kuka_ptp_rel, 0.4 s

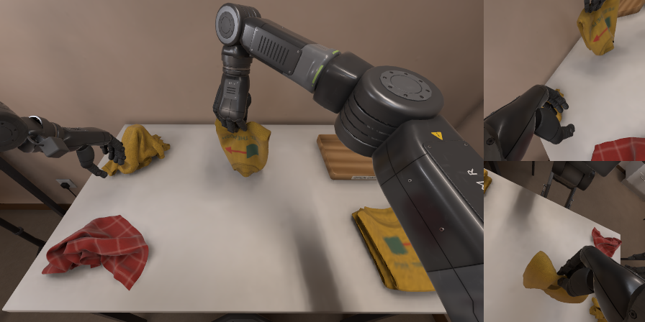R joints 104 -2 -86 42 106 -105 -113, 560 0 1017, 38 -14 -91, -86 31 -41, 0, tips 14 39 124, 22 52 126, 2 51 125, -13 47 122, -28 49 109. L joints 103 80 -95 114 86 -56 11, 460 331 962, 0 0 -100, -91 42 0, 32, tips 15 -23 124, 21 -70 125, 4 -71 125, -13 -71 121, -28 -73 109. Torso joints 255. Base. Head 0 42. Camera 113 3 1345, 69 0 -72, 0 -100 0

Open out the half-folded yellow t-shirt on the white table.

R: PTP_REL {A1 1.12, A2 0.29, A3 -1.98, A4 -1.11, A5 3.23, A6 0.59, A7 2.70}
L: PTP_REL {A1 -0.23, A2 -0.04, A3 -0.16, A4 -0.04, A5 -0.16, A6 0.27, A7 0.02}
L: GRIP(32.5)
SET_torso({t1 1.6})
